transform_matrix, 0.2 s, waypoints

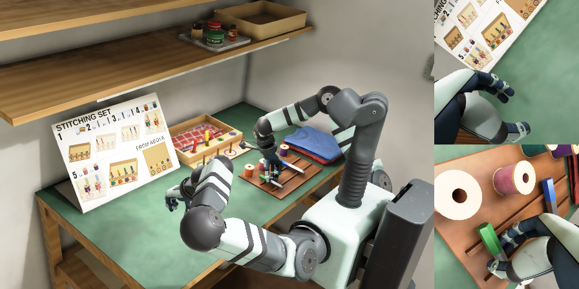R 429 -217 27, -36 38 -85, 1 -91 -41, 20, tips 13 23 105, 20 54 105, 5 56 105, -9 34 56. L 437 241 130, 0 0 -100, -100 -1 0, 40, tips 12 -14 104, 20 -66 105, 6 -66 105, -8 -34 56. Base. Camera -282 959 976, 55 -66 -51, -74 -67 7
right matrix: 0.934 0.012 -0.357 0.429 0.156 -0.913 0.377 -0.217 -0.322 -0.408 -0.855 0.027; gripper: 0.020; thumb: 0.013 0.023 0.105; index: 0.020 0.054 0.105; middle: 0.005 0.056 0.105; ring: -0.009 0.034 0.056
left matrix: 0.006 -1.000 0.001 0.437 -1.000 -0.006 -0.001 0.241 0.001 -0.001 -1.000 0.130; gripper: 0.040; thumb: 0.012 -0.014 0.104; index: 0.020 -0.066 0.105; middle: 0.006 -0.066 0.105; ring: -0.008 -0.034 0.056
base: 0.000 0.000 0.000

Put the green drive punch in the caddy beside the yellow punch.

right matrix: 0.934 0.013 -0.358 0.429 0.157 -0.912 0.378 -0.217 -0.322 -0.409 -0.854 0.026; gripper: 0.011; thumb: 0.013 0.030 0.105; index: 0.020 0.051 0.106; middle: 0.005 0.051 0.105
left matrix: 0.006 -1.000 -0.001 0.438 -1.000 -0.006 -0.001 0.241 0.001 0.001 -1.000 0.130; thumb: 0.012 -0.013 0.104; middle: 0.005 -0.066 0.105
